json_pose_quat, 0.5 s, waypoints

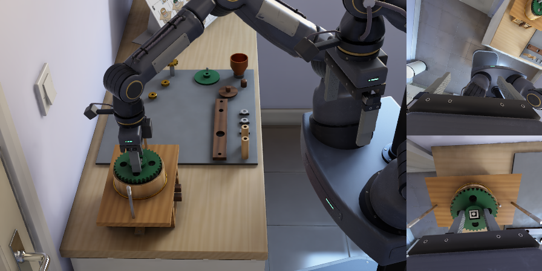R 590 -140 160, -1 0 -100, -25 -97 0, 43. L 268 220 493, 0 0 -100, 0 -100 0, 110. Base. Camera 653 864 1070, -17 -74 -65, -97 25 -4
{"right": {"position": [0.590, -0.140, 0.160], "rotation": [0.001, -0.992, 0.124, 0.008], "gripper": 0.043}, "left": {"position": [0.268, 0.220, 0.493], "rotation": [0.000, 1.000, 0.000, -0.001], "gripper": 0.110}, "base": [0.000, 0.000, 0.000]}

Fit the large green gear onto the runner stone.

{"right": {"position": [0.590, -0.140, 0.158], "rotation": [0.000, -0.993, 0.121, 0.008], "gripper": 0.058}, "left": {"rotation": [0.000, 1.000, 0.000, 0.000]}}
